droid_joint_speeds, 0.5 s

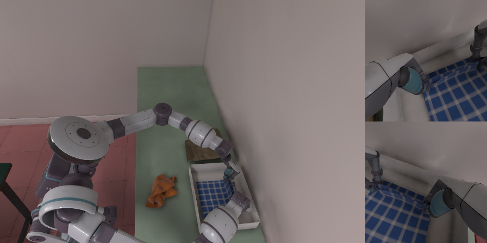R joints 106 31 -71 73 71 -71 47, 912 -96 45, -30 28 -91, 95 0 -31, 0, tips 16 48 153, 26 63 155, 6 66 156. L joints 120 31 -96 72 86 -60 49, 912 92 43, -31 -24 -92, -95 0 31, 0, tips 18 -48 154, 26 -64 155, 5 -64 155. Torso joints 348. Base. Camera 442 -721 1371, 13 72 -69, 99 -12 6

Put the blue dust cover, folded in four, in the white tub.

[0.00, 0.00, 0.00, 0.01, -0.01, 0.01, -0.01, 1.00, -0.005, -0.054, 0.022, 0.001, 0.050, 0.018, -0.001, 0.027, 0.008, 0.00, 0.01, 0.00, 0.02, -0.02, 0.01, 0.02, 1.00, -0.006, 0.055, 0.021, 0.001, -0.048, 0.017, -0.002, -0.021, 0.008, 0.000, 0.000, 0.000, 0.000]
